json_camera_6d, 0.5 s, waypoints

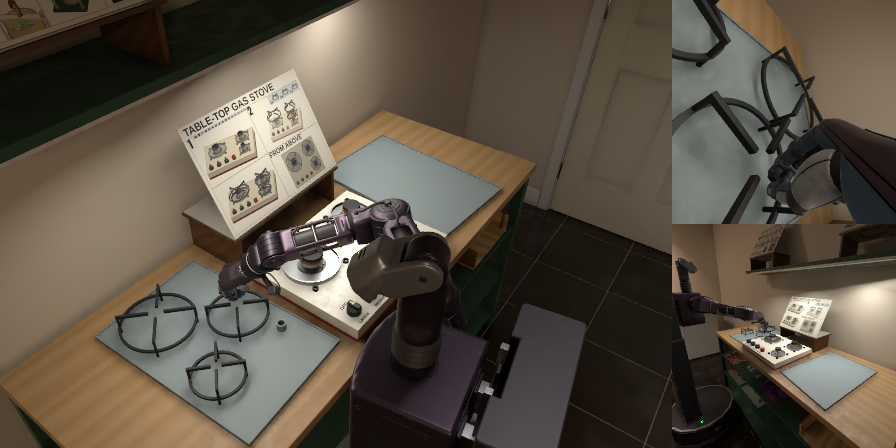R -239 170 1382, -6 53 85, -98 11 -13, 1, tips 13 32 104, 19 45 106, 6 45 105, -9 34 54, -18 33 49. Base. Camera 1873, 0 -77 -64
{"arm": {"position": [-0.239, 0.170, 1.382], "rotation": [0.165, 0.843, -0.513, -0.985, 0.112, -0.134], "gripper": 0.001, "thumb": [0.013, 0.032, 0.104], "index": [0.019, 0.045, 0.106], "middle": [0.006, 0.045, 0.105], "ring": [-0.009, 0.034, 0.054], "little": [-0.018, 0.033, 0.049]}, "base": [0.000, 0.000, 0.000]}

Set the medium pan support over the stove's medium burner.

{"arm": {"position": [-0.240, 0.164, 1.377], "rotation": [0.163, 0.803, -0.573, -0.985, 0.098, -0.144], "gripper": 0.000, "thumb": [0.018, 0.063, 0.086], "index": [0.015, 0.027, 0.098], "middle": [0.004, 0.032, 0.096], "ring": [-0.009, 0.034, 0.051], "little": [-0.017, 0.033, 0.046]}, "base": [0.000, 0.000, 0.000]}
